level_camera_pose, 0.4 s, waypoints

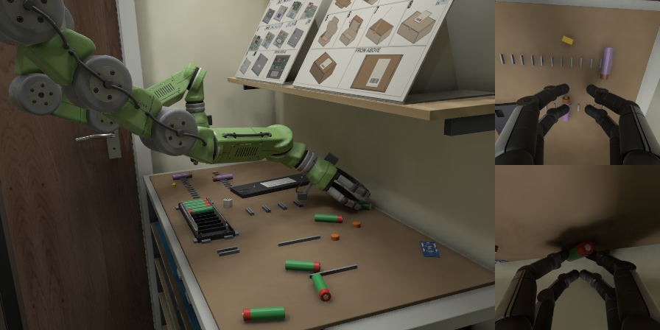R 264 382 1085, 81 59 -7, 9 0 100, 21, tips 18 -19 147, 18 18 147, -18 10 147, -18 -5 147. L -171 335 1405, 0 100 0, -33 0 94, 25, tips 18 21 147, 18 -20 147, -18 -21 147, -18 20 147. Base. Camera 1279, -1 25 97, 100 5 0
R566595521581559493509500600021t500500500i500500500m500500500r500500500 L457584601500600500467500594025t500500500i500500500m500500500r500500500 B500500500

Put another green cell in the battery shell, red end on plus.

R566595521581559493509500600010t500506498i500490497m500490497r500509496 Lt500501500
